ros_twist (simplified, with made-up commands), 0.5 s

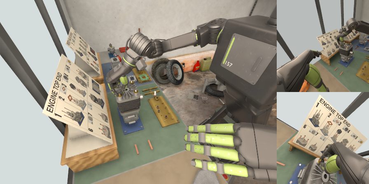R 578 -115 257, 1 1 -100, 99 -11 0, 0, tips 9 35 123, 16 56 126, 6 45 62, -10 43 56, -22 42 50. L 411 232 358, 4 -51 -86, -88 38 -27, 96, tips 8 30 114, 22 -117 119, 4 -118 124, -14 -119 117, -38 -123 85. Base. Camera 610 320 623, -20 -73 -65, -95 30 -4

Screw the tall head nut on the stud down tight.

right_twist: {linear: {x: -0.001, y: -0.002, z: 0.000}, angular: {x: 0.00, y: 0.00, z: 0.00}}
right_gripper: {position: 0.014}
right_thumb: {thumb_x: -0.006, thumb_y: -0.039, thumb_z: 0.010}
right_index: {index_x: -0.005, index_y: 0.043, index_z: 0.007}
right_middle: {middle_x: 0.000, middle_y: 0.001, middle_z: 0.006}
right_ring: {ring_x: 0.000, ring_y: -0.003, ring_z: 0.008}
right_little: {little_x: 0.000, little_y: -0.003, little_z: 0.009}
left_twist: {linear: {x: -0.001, y: -0.001, z: 0.000}, angular: {x: 0.00, y: 0.00, z: 0.00}}
left_gripper: {position: 0.096}
left_thumb: {thumb_x: 0.000, thumb_y: 0.000, thumb_z: 0.000}
left_index: {index_x: 0.000, index_y: 0.000, index_z: 0.000}
left_middle: {middle_x: 0.000, middle_y: 0.000, middle_z: 0.000}
left_ring: {ring_x: 0.000, ring_y: 0.000, ring_z: 0.000}
left_little: {little_x: 0.000, little_y: 0.000, little_z: 0.000}
cmd_vel: {linear: {x: -0.001, y: 0.000}, angular: {z: -0.002}}
